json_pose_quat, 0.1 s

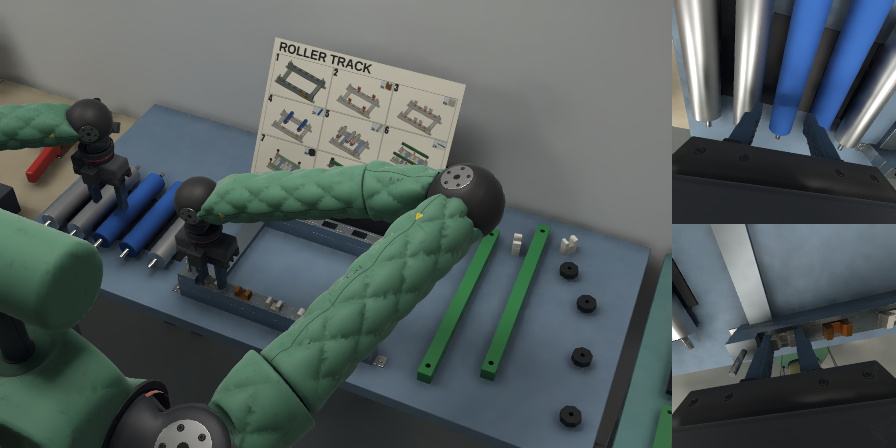R 538 44 66, 1 -1 -100, 1 -100 1, 29. L 622 346 87, 0 0 -100, 1 -100 0, 57. Base. Camera -390 -682 1322, 65 32 -69, 43 -90 -1
{"right": {"position": [0.538, 0.044, 0.066], "rotation": [0.005, 1.000, 0.006, 0.004], "gripper": 0.029}, "left": {"position": [0.622, 0.346, 0.087], "rotation": [0.001, 1.000, 0.004, -0.001], "gripper": 0.057}, "base": [0.000, 0.000, 0.000]}

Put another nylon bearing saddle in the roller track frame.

{"right": {"position": [0.538, 0.043, 0.065], "gripper": 0.044}}
